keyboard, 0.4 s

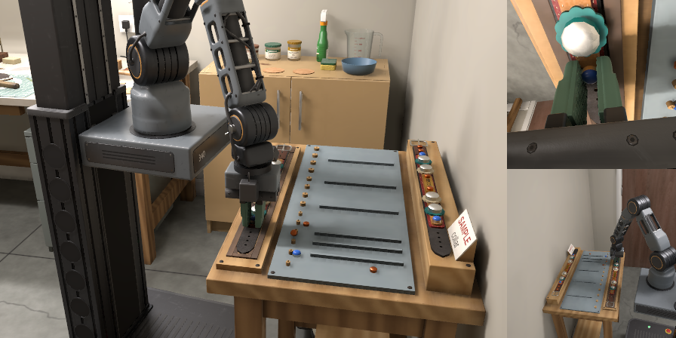R -4 502 903, 0 100 0, 98 0 -19, 13. Base. Camera 528, 0 41 91, 100 1 0

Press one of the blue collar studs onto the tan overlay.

> r6 z15
